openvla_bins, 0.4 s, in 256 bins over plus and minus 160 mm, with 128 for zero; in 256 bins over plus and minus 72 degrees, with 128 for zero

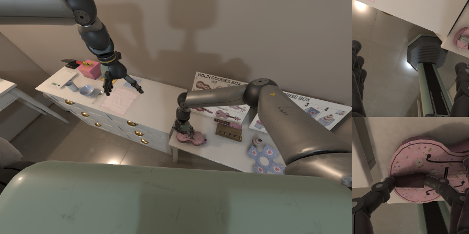R 39 99 800, 0 53 85, 95 28 -17, 37, tips 0 -30 145, 23 78 145, 0 25 146, -23 87 141. L -238 -125 544, 0 51 86, 100 5 -3, 126, tips 0 76 145, 23 -74 147, 0 -74 147, -23 -74 147. Base. Camera 798, 0 -51 -86

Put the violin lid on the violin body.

128 131 126 128 128 128 45 128 128 128 128 128 128 128 128 128 128 128 128 128 128 128 128 128 128 255 128 128 128 128 128 128 128 128 128 128 128 128 128 128 128
